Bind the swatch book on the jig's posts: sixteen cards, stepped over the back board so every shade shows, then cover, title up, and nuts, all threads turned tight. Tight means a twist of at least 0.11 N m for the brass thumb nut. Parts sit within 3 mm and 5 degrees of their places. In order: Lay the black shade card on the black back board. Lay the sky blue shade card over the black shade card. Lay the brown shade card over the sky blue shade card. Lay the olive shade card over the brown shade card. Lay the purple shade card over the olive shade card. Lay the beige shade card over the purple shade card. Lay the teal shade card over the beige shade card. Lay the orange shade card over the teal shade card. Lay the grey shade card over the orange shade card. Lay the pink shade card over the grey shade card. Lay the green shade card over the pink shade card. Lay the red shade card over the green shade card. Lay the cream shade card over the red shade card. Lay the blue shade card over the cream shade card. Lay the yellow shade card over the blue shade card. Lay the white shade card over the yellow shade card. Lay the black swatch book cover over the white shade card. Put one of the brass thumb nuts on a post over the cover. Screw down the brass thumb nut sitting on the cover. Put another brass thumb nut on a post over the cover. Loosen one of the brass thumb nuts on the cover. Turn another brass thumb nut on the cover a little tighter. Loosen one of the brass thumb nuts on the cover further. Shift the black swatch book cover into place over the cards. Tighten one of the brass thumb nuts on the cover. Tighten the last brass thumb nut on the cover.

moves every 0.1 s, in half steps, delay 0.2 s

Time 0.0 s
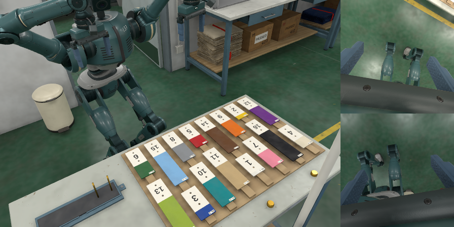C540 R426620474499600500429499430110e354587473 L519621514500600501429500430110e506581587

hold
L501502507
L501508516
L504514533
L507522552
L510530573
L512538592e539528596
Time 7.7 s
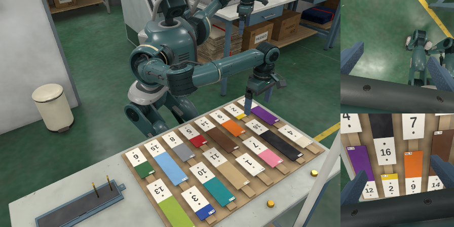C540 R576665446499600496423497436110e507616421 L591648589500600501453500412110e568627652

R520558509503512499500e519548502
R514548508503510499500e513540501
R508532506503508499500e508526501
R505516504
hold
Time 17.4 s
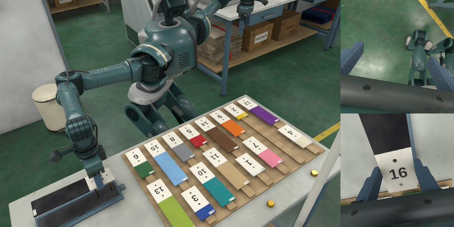C540 R438676377500600500448500585055e407629446 L591648589500600501453500412110e568627652

R500510500
R500506500
hold
hold
R500502500
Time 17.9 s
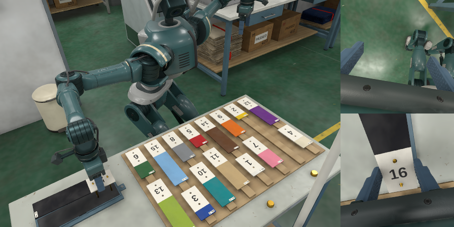C540 R438678377500600500448500585055e407629446 L591648589500600501453500412110e568627652

R500512500
R500526500
R498550499500498500500
R497566501e497518501
R498564499
R500548500
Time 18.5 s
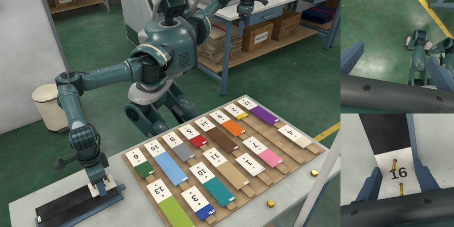C540 R437686377500600500447500585055e407630446 L591648589500600501453500412110e568627652

R500528500
R500512500500500500511
hold
hold
hold
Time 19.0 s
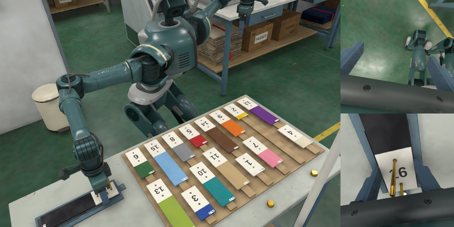C540 R437695377500600500447500585065e407633446 L591648589500600501453500412110e568627652

hold
hold
R500490500
R500478500
R500458500
R500440500
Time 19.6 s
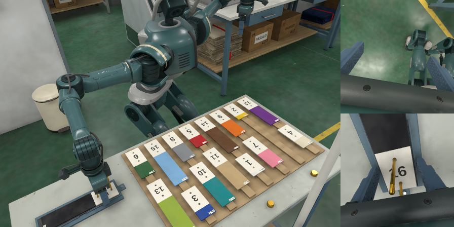C540 R437693377500600500447500585066e407632446 L591648589500600501453500412110e568627652

R503420503500498500500e503488499
R509410508500492500500e502488501
R527424529500474500500e498490505
R544448550500454500500e493480516
R553476563502444501500e490478524
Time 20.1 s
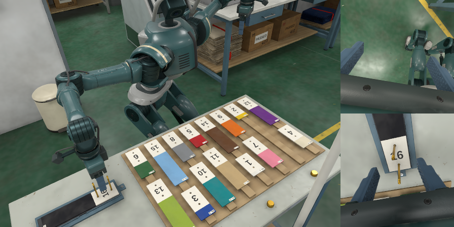C540 R439675379500600500444500583066e407630446 L591648589500600501453500412110e568627652

R558492567502442501500
R560502568503442499500
R560506568503442499500
R560508568503442499500
R560508568501442498500
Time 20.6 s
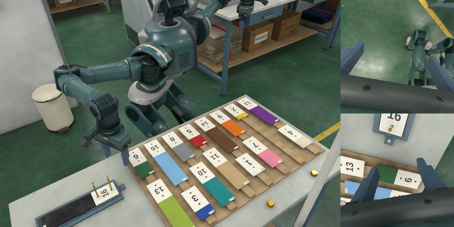C540 R453670396500600500410500544066e404626452 L591648589500600501453500412110e568627652

R558510567501444498500e498514499
R558514567502444501500e503516488
R557522564502444501500
R554530561503444499500
R544536550503450499500
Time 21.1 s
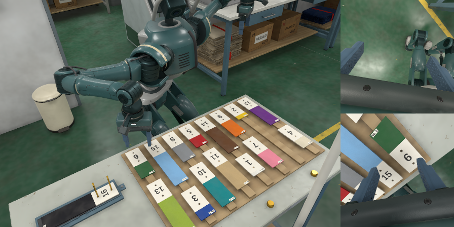C540 R470674415499600499401499487066e404629451 L591648589500600501453501412110e568627652

R535540539501458498500
R521540527500466500500
R512538516500472500500
R507532510500480500500
R502524505501488498500
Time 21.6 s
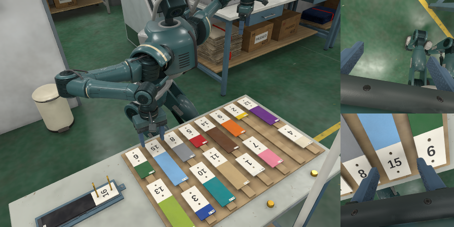C540 R478684425500600499412499452066e406630448 L591648589500600501453500412110e568627652

R499512502501494498500
hold
hold
R504514502e505508493
R507528505
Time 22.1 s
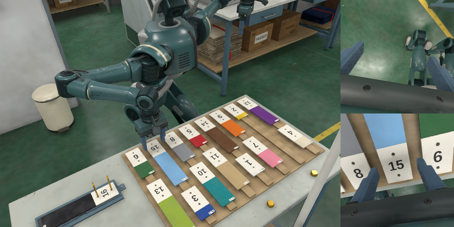C540 R478687425501600500415500447066e406630448 L591648589500600501453500412110e568627652

R505534504
R502530501
R500520500
R500510500500498500460
R500504500500498500460
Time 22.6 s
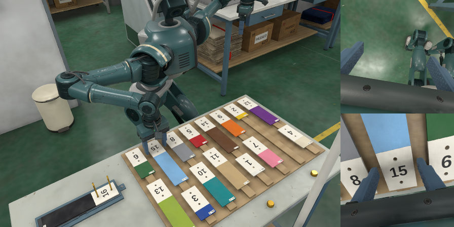C540 R479694426500600500415500447066e407630446 L591648589500600501453500412110e568627652

R500500500500500500460
R500500500500500500460
R500500500500500500490
R500500500500500500490
R500500500500500500490
hold
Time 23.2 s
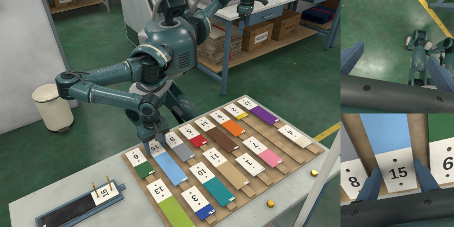C540 R479695426500600500415500447055e407630446 L591648589500600501453500412110e568627652

R500498500
R500490500
R499478497500504500500
R498464495500512500500
R497452492500522500500
R490442487500534500500e495508507
R481436479500542500500
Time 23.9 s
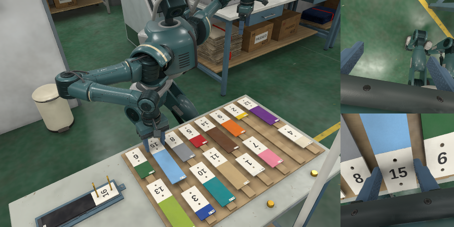C540 R478687425500600500411500454055e406630447 L591648589500600501453500412110e568627652

R468438464500548500500
R456444450500554500500
R448458440500556500500
R444470434499556502500
R440482432499556502500e496492509
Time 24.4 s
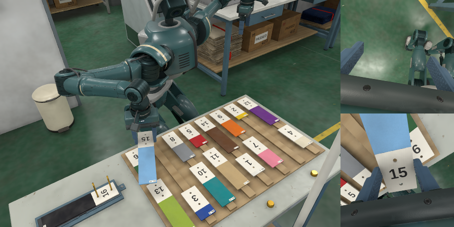C540 R469672415501600500400501497055e404629451 L591648589500600501453500412110e568627652

R438490432497556501500e498498505
R437496429497556501500
R439500430499556502500
R441502431499554502500
R442502433497552501500
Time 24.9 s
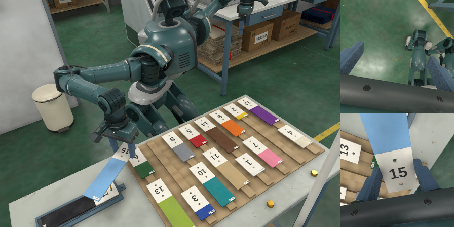C540 R453670396500600501412500548055e404627452 L591648589500600501453500412110e568627652

R446504439497548501500
R455508448497542501500
R465510456497534501500e511504481
R471510466499526502500e506510487
R480512476500518500500e505508489
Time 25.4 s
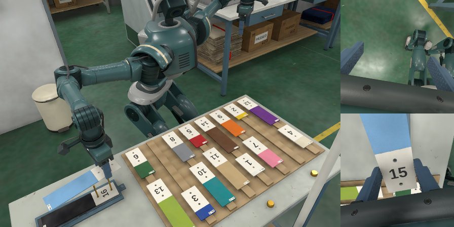C540 R441671382500600500437500578055e406625448 L591648589500600501453500412110e568627652

R487514485500510500500e502502495
R494510493
hold
hold
hold
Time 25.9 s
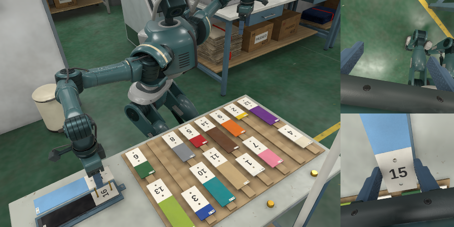C540 R437674377500600500447500585055e408627446 L591648589500600501453500412110e568627652

R500502500
R500504500
R500506500
R502508501
R502510501
R500510500
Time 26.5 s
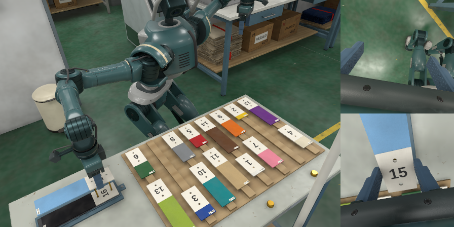C540 R438675377500600500447500585055e408627446 L591648589500600501453500412110e568627652

R498508499
R500508500
R500506500
hold
hold
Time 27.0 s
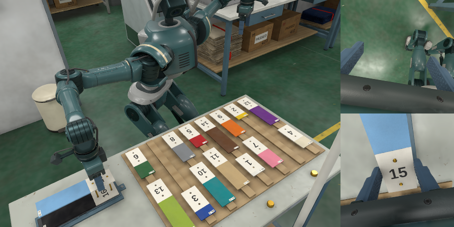C540 R438677377500600500447500585055e407627446 L591648589500600501453500412110e568627652

R499512502
R499528502
R500550500500498500500
R498578499
R498564499500500500500
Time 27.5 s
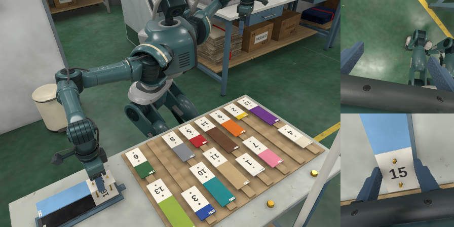C540 R438680378500600500446500584055e407627446 L591648590500600500453500412110e568627652

R499542502
R500522500
R501510498500500500511
hold
hold
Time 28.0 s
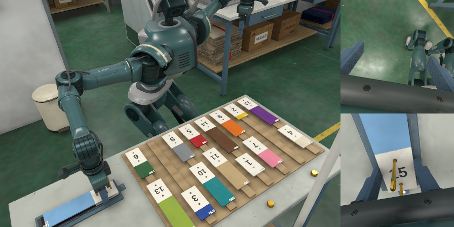C540 R437693377500600500446500584056e407629446 L591648589500600501453500412110e568627652

hold
R499498502
R499490502
R500476500e498500504
R501456498e498500504
R502438501e498496505
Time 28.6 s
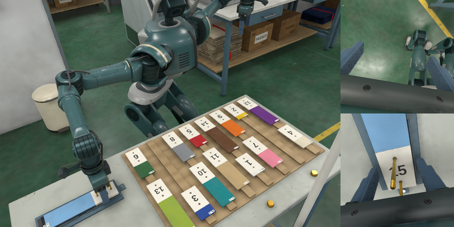C540 R438691377500600500446500584066e407629446 L591648589500600501453500412110e568627652

R510418507500496500500
R522410519500488500500
R551430542500474500500
R578460567500464500500e495496511
R594484580502458501500e494506508
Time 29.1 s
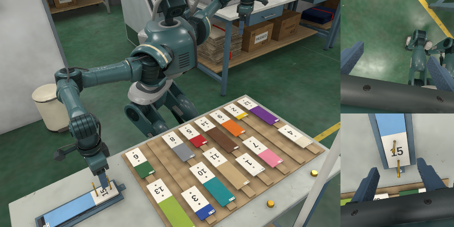C540 R443671382500600500438500579066e407626448 L591648589500600501453500412110e568627652

R595498583503456499500e497510501
R599504583503454499500
R598506584503456499500
R600506585503456499500
R598506584501456498500
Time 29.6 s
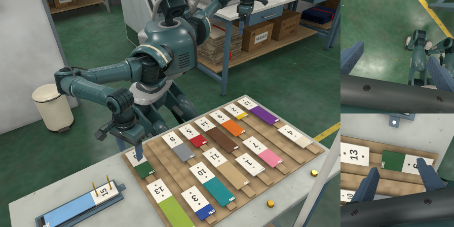C540 R465669401499600500415500552066e406627448 L591648589500600501453501412110e568627652

R598508584501454498500e537516444
R600508585503454499500e553520429
R600506585503456499500e574526416
R600508585503456499500
R600510585503456499500
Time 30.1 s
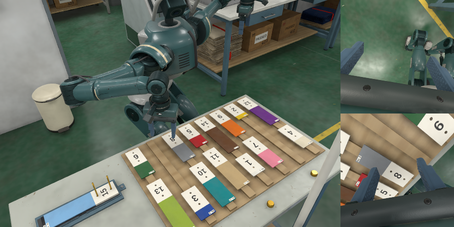C540 R493671426499600499400499510066e419631431 L591648589500600501453501412110e568627652

R599514583503456499500
R597518582503456499500
R592524579503458499500
R579532574503462499500
R564538563501466498500
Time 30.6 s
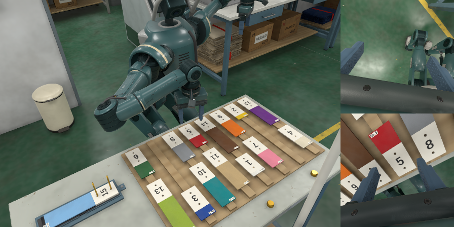C540 R518675447500600500405499470066e456642411 L591648589500600501453501412110e568627652

R548542545501472498500
R531542529501478498500
R516538518500486500500
R508528508500492500500e504506500
R503516503
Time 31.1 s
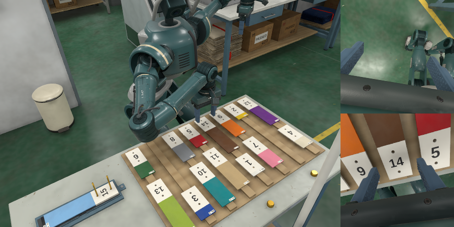C540 R529684458500600500414500449066e474649410 L591648589500600501453501412110e568627652

R500504500
hold
hold
R500514496
R499526493500498500500
R498532495
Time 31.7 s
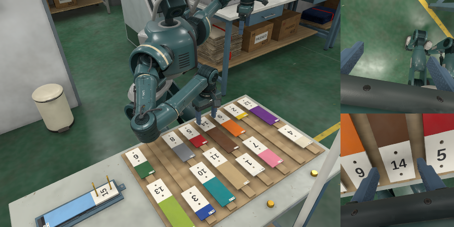C540 R530687458500600500415500447066e475650410 L591648589500600501453500412110e568627652

R500528500
R500518500
R500508500500500500460
R500502500500500500460
R500500500500500500460
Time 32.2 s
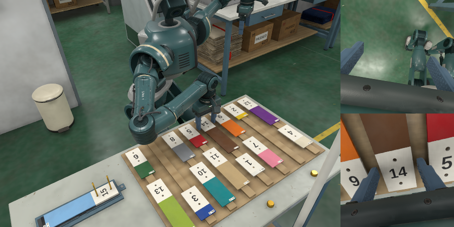C540 R530694458500600500416500446066e473652410 L591648589500600501453500412110e568627652

R500500500500500500460
R500500500500500500490
R500500500500500500490
R500500500500500500490
hold
R500498500
R500488500500502500500
R501476498500504500500
R497456497500510500500
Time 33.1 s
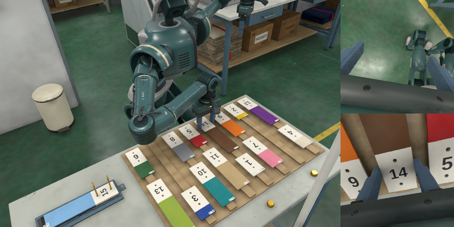C540 R530694458500600500416500446055e473652410 L591648589500600501453500412110e568627652

R491440490500516500500
R475426476500526500500
R457420459500534500500
R432432440500540500500
R415452426500544500500
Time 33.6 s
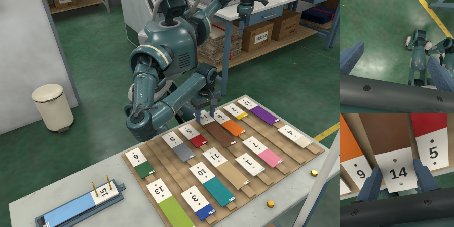C540 R526679454500600500408500460055e467645409 L591648589500600501453500412110e568627652

R405472417499544502500
R402486416499544502500
R402494416497544501500e358456584
R399498417497544501500e379468591
R400500415499544502500
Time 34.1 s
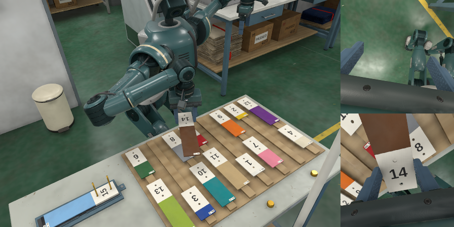C540 R503670434500600501400500499055e427633424 L591648589500600501453500412110e568627652

R400500415499544502500
R398498414497544501500
R402498416497542501500
R402500416499542502500e473496541
R402500414498544504500e484496526
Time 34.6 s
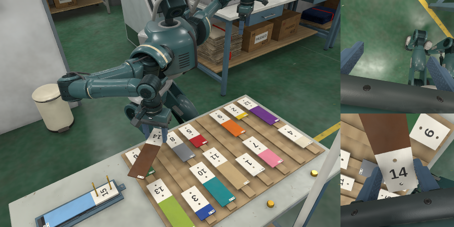C540 R477670412501600501408501539055e408627444 L591648589500600501453500412110e568627652

R403500416498544504500e491496516
R406500420497542501500
R415504426497538501500
R423506431499534502500
R439508445499528502500
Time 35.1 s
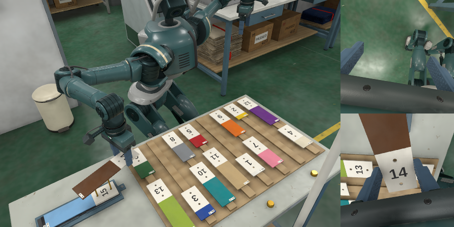C540 R451670390501600500430500571055e406626449 L591648589500600501453500412110e568627652

R451512457499522502500
R470516469499512502500
R482516481499506502500e503508493
R492510492e500512496
R499502497e501502498
